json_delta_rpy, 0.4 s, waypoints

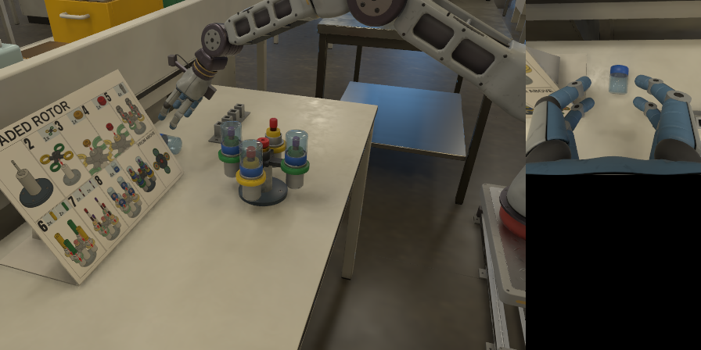R 1155 -138 127, 58 0 -82, -1 -100 -1, 62, tips 18 -39 147, 18 39 146, -18 39 146, -18 -39 147. Base. Camera 611 827 601, 25 -81 -52, -95 -30 0

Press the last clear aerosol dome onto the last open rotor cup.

{"arm": {"position": {"x": 28.4, "y": -7.3, "z": -44.6}, "rotation": {"roll": -0.5, "pitch": -5.1, "yaw": -5.8}, "grip": 0.50, "thumb": {"thumb_x": 0.0, "thumb_y": -0.2, "thumb_z": 0.0}, "index": {"index_x": 0.0, "index_y": 0.5, "index_z": 0.4}, "middle": {"middle_x": 0.0, "middle_y": 0.7, "middle_z": 0.0}, "ring": {"ring_x": 0.0, "ring_y": 0.1, "ring_z": 0.0}}}
